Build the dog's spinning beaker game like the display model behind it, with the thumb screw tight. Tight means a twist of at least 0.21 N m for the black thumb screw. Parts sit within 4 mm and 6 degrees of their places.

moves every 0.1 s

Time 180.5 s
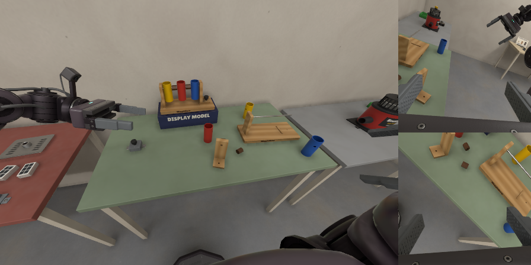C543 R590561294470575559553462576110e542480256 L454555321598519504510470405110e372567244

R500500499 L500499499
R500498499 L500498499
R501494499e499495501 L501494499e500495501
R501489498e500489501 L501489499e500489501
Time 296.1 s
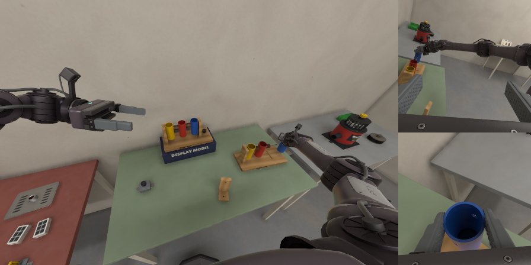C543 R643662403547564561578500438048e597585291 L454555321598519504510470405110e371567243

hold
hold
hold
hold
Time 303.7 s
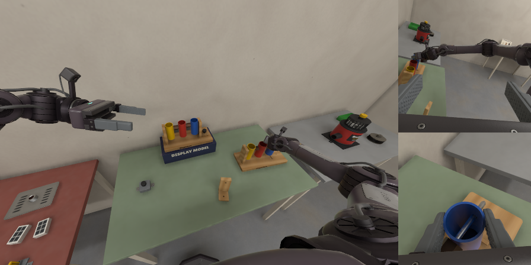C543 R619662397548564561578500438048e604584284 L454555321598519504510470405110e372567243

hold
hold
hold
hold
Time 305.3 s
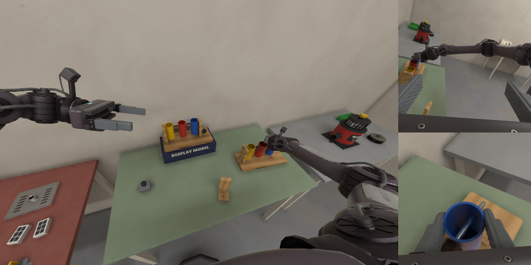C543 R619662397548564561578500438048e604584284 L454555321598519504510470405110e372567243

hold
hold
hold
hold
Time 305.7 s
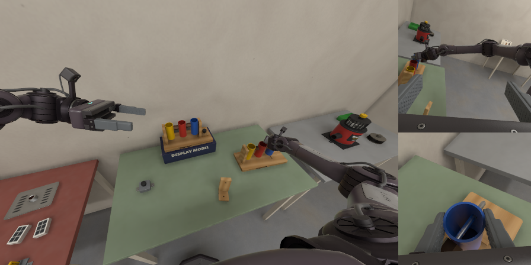C543 R619662397548564561578500438048e604584284 L454555321598519504510470405110e372567243

hold
hold
hold
hold
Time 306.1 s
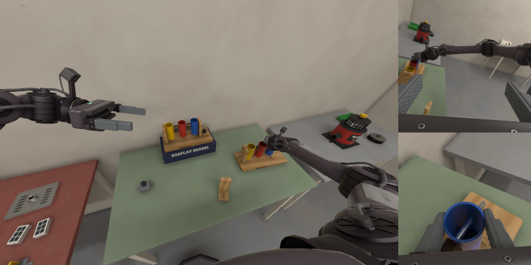C543 R619662397548564561578500438048e604584284 L454555321598519504510470405110e372567243

hold
hold
hold
hold
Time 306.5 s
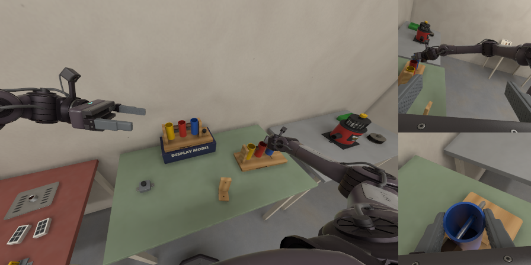C543 R619662397548564561578500438048e604584284 L454555321598519504510470405110e372567243

hold
hold
hold
hold
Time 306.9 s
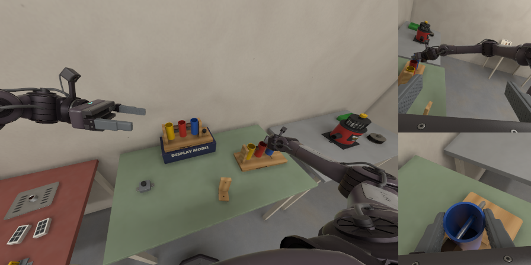C543 R619662397548564561578500438048e604584284 L454555321598519504510470405110e372567243

hold
hold
hold
hold
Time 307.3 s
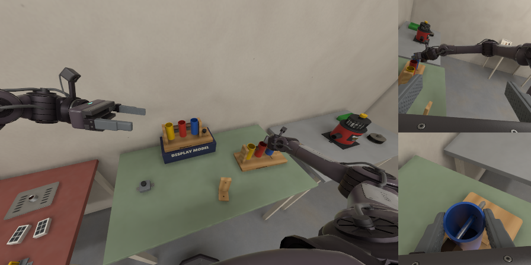C543 R619662397548564561578500438048e604584284 L454555321598519504510470405110e372567243

hold
hold
hold
hold
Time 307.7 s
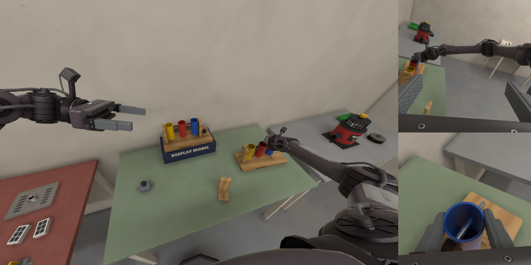C543 R619662397548564561578500438048e604584284 L454555321598519504510470405110e372567243

hold
hold
hold
hold
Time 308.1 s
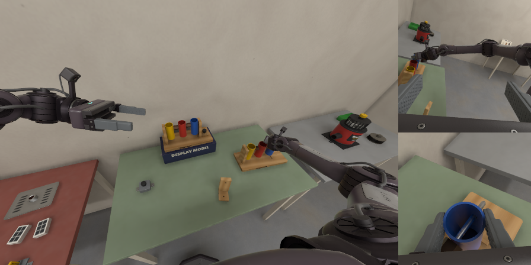C543 R619662397548564561578500438048e604584284 L454555321598519504510470405110e372567243

hold
hold
hold
hold
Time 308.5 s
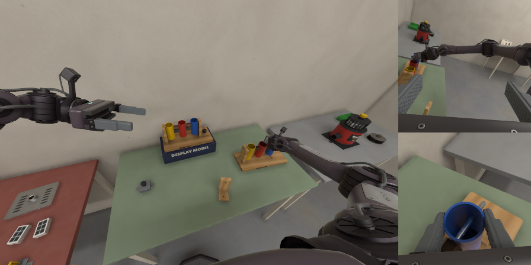C543 R619662397548564561578500438048e604584284 L454555321598519504510470405110e372567243

hold
hold
hold
hold
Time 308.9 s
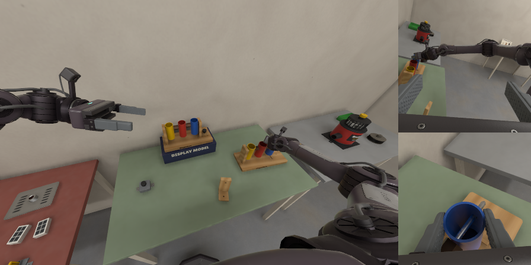C543 R619662397548564561578500438048e604584284 L454555321598519504510470405110e372567243

hold
hold
hold
hold
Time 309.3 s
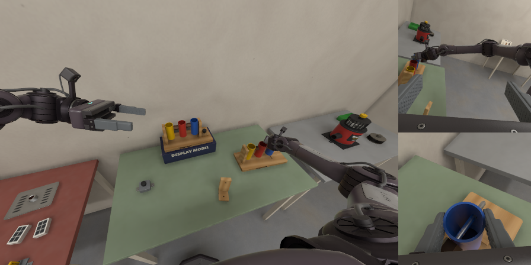C543 R619662397548564561578500438048e604584284 L454555321598519504510470405110e372567243

hold
hold
hold
hold
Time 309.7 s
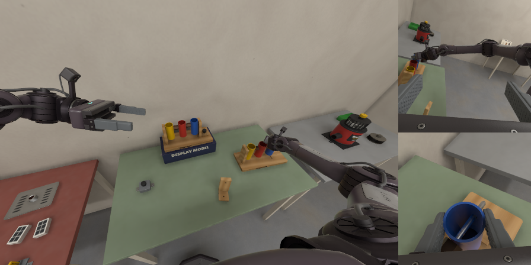C543 R619662397548564561578500438048e604584284 L454555321598519504510470405110e372567243

hold
hold
hold
hold
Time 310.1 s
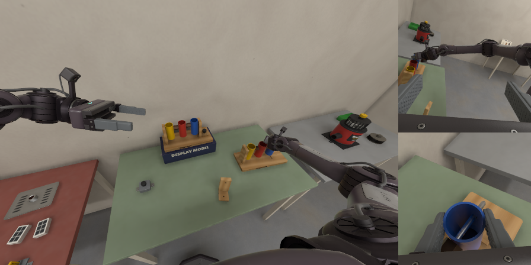C543 R619662397548564561578500438048e604584284 L454555321598519504510470405110e372567243

hold
hold
hold
hold
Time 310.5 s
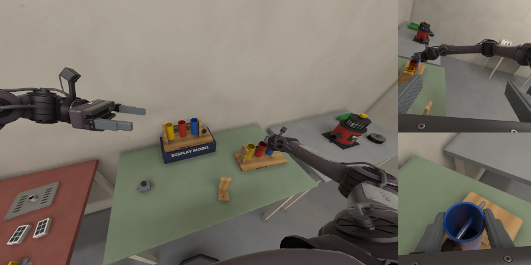C543 R619662397548564561578500438048e604584284 L454555321598519504510470405110e372567243

hold
hold
hold
hold
